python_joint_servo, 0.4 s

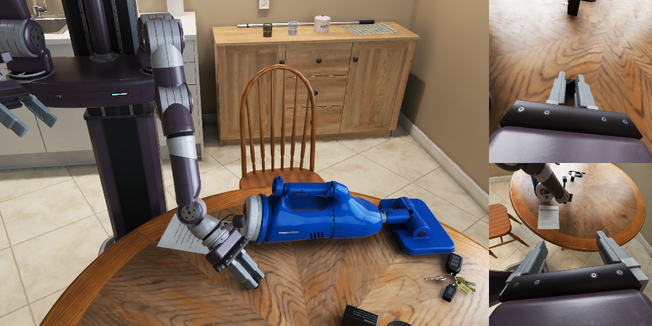R joints 13 4 31 133 96 51 -4, 367 -83 349, 39 70 -60, 92 -28 27, 94. L joints 10 82 50 14 73 -34 139, 599 399 21, 50 62 -60, 79 -62 1, 22. Torso joints 807. Camera 1232 298 769, -83 10 -54, 12 99 0
right.servo_j([0.225, 0.071, 0.533, 2.313, 1.683, 0.885, -0.071])
right.gripper.move(0.094)
left.servo_j([0.167, 1.423, 0.879, 0.246, 1.281, -0.586, 2.424])
left.gripper.move(0.022)
torso.move(0.807)

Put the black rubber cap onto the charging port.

left.servo_j([0.167, 1.313, 0.964, 0.304, 1.208, -0.586, 2.341])
left.gripper.move(0.000)
